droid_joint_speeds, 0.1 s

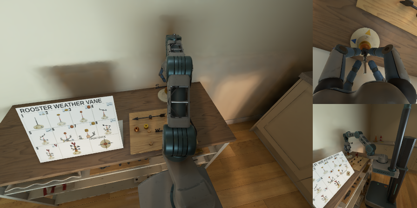R joints -5 19 43 58 0 78 -77, 705 -103 146, 0 0 -100, 46 89 0, 37, tips 0 -28 157, 28 0 157, 0 28 157, -28 0 157. Torso joints 573. Base. Head -13 48. Camera 17 145 723, 65 -15 -75, -23 -97 0

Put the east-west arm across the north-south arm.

[0.17, -0.24, -0.04, -0.64, 0.09, 0.69, -0.02, 0.74, 0.000, -0.048, 0.000, 0.047, 0.000, 0.001, 0.000, 0.039, 0.000, -0.042, 0.000, 0.000, -0.001, 0.000, 0.000, 0.00, 0.00, 0.00]
